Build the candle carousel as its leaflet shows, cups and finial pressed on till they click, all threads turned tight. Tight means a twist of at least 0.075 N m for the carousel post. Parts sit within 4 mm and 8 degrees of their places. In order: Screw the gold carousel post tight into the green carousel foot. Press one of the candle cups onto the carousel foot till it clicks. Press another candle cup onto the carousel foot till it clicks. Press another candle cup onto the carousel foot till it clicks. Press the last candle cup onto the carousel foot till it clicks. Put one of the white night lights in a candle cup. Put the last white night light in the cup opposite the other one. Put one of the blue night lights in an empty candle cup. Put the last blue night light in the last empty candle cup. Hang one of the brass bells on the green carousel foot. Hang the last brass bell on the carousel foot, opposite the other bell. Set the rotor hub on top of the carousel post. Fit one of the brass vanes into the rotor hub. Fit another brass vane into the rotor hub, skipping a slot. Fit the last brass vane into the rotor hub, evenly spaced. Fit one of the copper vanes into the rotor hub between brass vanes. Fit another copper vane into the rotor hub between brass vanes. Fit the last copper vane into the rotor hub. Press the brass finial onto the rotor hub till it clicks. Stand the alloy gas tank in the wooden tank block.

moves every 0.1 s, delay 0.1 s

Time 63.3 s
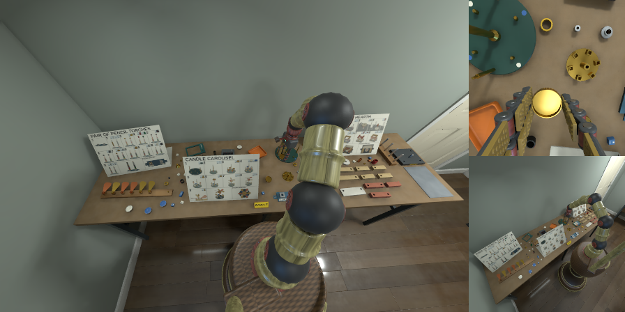C552 R583701405499600499521499402040e558564330

R562492498501502499500
R561492503500502499500
R557492513500502499500
R537494533500503499500
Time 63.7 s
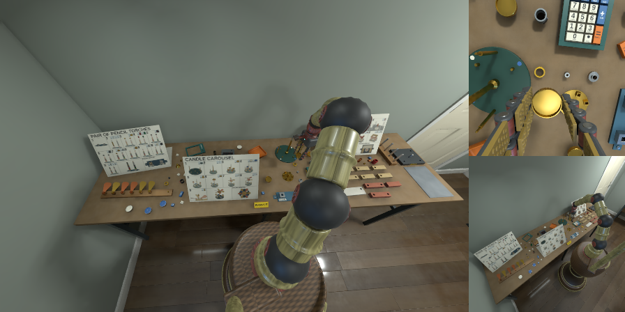C552 R609698407499600500518500402040e571567330

R515494551
R495495561500502498500
R486497561501502498500
R483507557501502499500
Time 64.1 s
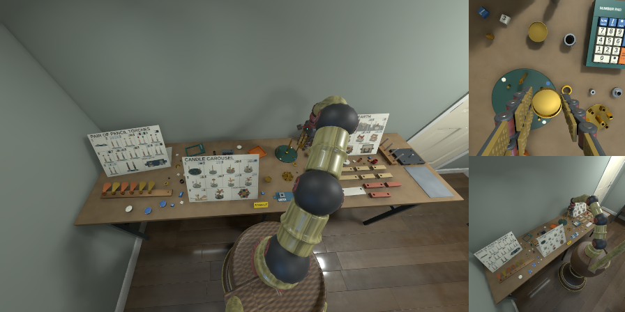C552 R614697427499600498515498401040e575579341

R485518549502502500500
R490532532502502500500
R494537516
R497532505502501500500
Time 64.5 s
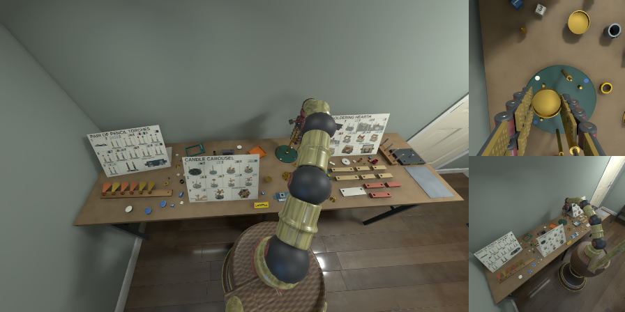C552 R610707445500600498512498401040e574596353

R498523500
R499515498
R499511498
R499505499
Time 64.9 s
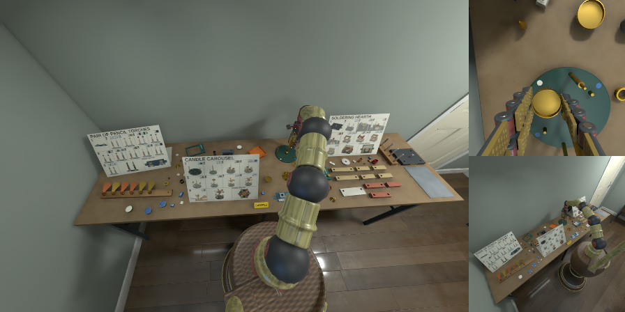C552 R609717446500600500511500401040e575603356

R499503499
hold
hold
hold
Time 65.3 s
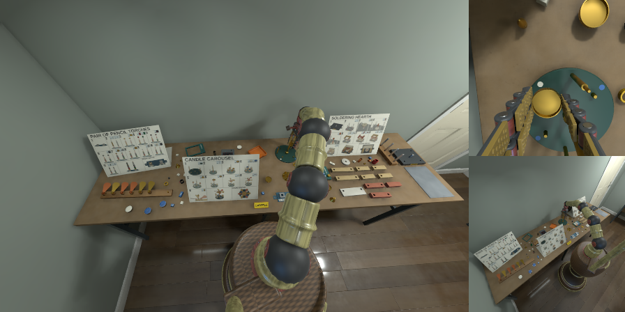C552 R609719446500600500511500401040e575605357

R499498498
R499499498
R499502497
R499505496
R499505496
R499502498
